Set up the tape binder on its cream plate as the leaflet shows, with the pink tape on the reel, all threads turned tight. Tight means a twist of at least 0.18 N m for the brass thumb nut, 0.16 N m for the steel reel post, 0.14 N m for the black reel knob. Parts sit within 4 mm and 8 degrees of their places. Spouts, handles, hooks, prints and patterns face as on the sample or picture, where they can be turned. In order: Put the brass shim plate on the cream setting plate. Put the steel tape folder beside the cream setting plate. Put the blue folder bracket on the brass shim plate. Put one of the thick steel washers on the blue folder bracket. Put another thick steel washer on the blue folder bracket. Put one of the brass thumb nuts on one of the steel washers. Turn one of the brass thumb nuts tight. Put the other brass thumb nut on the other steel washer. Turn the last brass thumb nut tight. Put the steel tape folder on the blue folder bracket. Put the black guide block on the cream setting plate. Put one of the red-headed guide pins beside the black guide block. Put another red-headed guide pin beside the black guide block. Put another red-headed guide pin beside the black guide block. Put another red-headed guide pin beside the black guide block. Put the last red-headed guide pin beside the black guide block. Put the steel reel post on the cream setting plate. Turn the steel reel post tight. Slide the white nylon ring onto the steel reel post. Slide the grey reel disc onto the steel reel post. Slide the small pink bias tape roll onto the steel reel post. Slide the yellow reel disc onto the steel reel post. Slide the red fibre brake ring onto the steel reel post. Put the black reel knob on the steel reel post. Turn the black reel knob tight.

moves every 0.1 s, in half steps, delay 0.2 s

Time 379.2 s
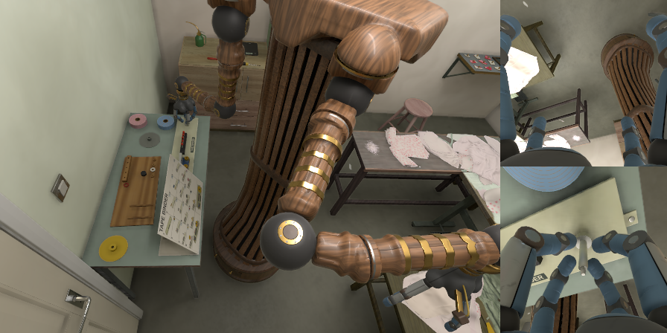C552 R424816583500600500591500541032t500473679i525504677m496524677r474497678e490721505 L631684296500600500409500459195t500610679i610500679m500390679r390500679e528625301

R480442446498490499500r499501500
R470472421499486497500
R463490407501484498500i501499500e472498415
R463500402501484498500
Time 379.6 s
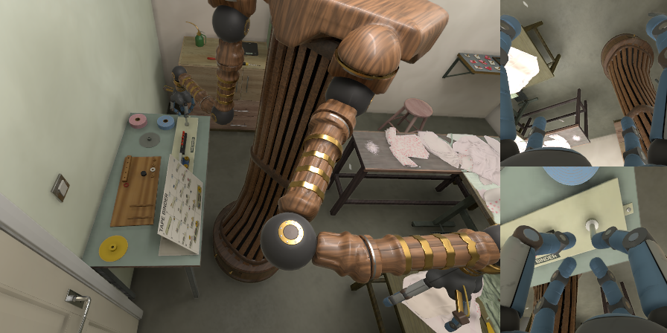C552 R423799578499600500589501545036t500472679i528501678m499528678r472499679e487722495 L631684296500600500409500459195t500610679i610500679m500390679r390500679e528625301

R465508403499484497500
R465510407498484499500
R465510407500484500500e492490434
R465510407500484500500e498490439
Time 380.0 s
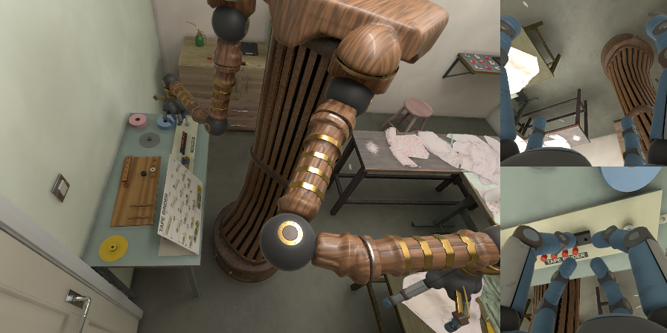C552 R414797555500600500583500556037t500472679i529500679m500528679r471500679e481721476 L631684296500600500409500459195t500610679i610500679m500390679r390500679e528625301

R463510407500484500500e500490445
R463510407500486500500e500488449
R465510407498486499500e502488454
R465510407498484499500e503488461
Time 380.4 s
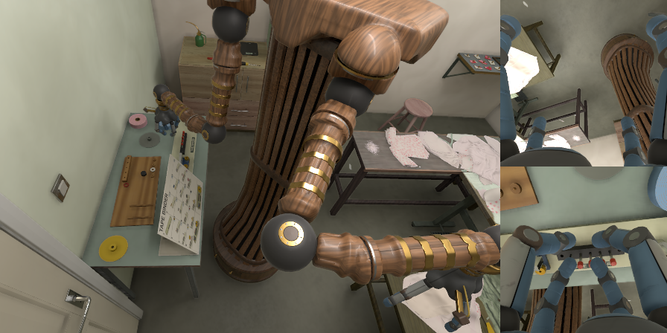C552 R406800534500600501575500566037t500472679i529500679m500528679r471500679e480719462 L631684296500600500409500459195t500610679i610500679m500390679r390500679e529625301

R462510408500484500500e506490465
R464510409500484500500e506490470
R465512407499484502500e505492476
R464514409499486502500e503494479
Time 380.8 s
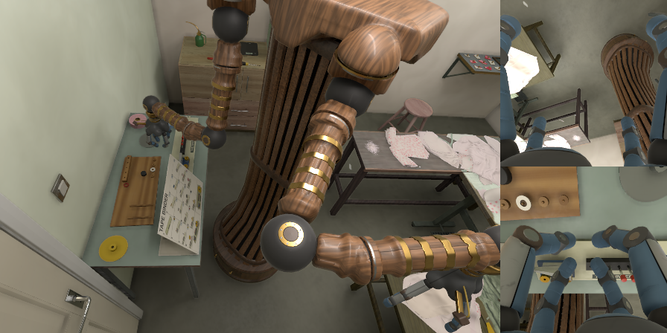C552 R398802513500600500567500574037t500472679i529500679m500528679r471500679e481716452 L631684296500600500409500459195t500610679i610500679m500390679r390500679e529625301

R470518421498486499500
R475524437500484500500
R482526458499484502500
R490526475497486501500
